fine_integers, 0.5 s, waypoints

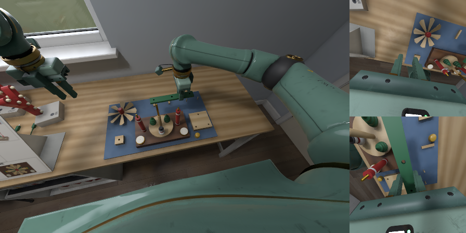R 505 -115 157, 1 0 -100, 100 1 1, 29. L 500 297 259, 0 0 -100, 0 -100 0, 26. Base. Camera 149 -14 569, 51 -11 -85, -21 -98 0
50495,-11544,15694,22110,22278,102,2888,49982,29728,25912,31396,41,-28,2632,0,0,0

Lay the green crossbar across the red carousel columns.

43915,-5843,25382,22255,22242,20,40,49981,29739,25913,31394,42,-9,2632,0,-4,0
